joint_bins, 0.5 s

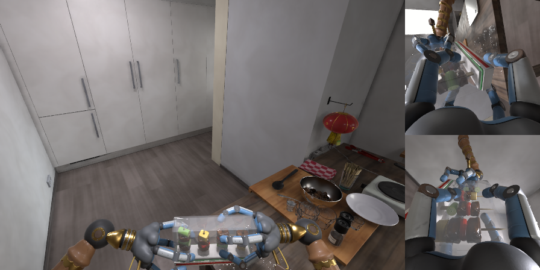R joints 87 26 -86 116 114 -79 -20, 520 -93 227, 0 100 1, 71 0 71, 76, tips 0 -49 178, 46 -2 178, -2 46 177, -48 0 178. L joints 76 41 -94 122 96 -66 -8, 519 31 152, 0 -92 -40, -71 28 -65, 80, tips 0 49 179, 49 0 179, -1 -51 179, -49 0 179. Torso joints 349. Base. Head -3 26. Camera 126 -6 785, 90 -5 -44, -5 -100 0

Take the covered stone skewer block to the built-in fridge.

129 128 128 129 128 128 128 79 128 128 128 128 128 128 128 128 128 128 128 128 128 128 128 129 128 128 128 85 128 128 128 128 128 128 128 128 128 128 128 128 128 221 181 128 128 128
